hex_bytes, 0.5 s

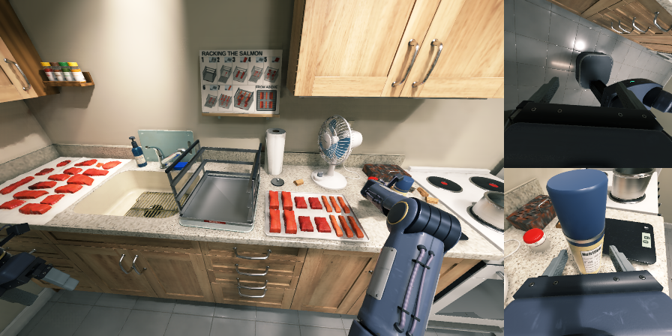R 657 529 581, 82 47 32, 36 0 -93, 80. L -490 471 185, 34 94 5, 93 -34 13, 110. Base. Head -8 32. Camera 807, 0 53 85, 100 0 0

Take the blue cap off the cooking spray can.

80280791280080080045D800800800800800800000800800800800800
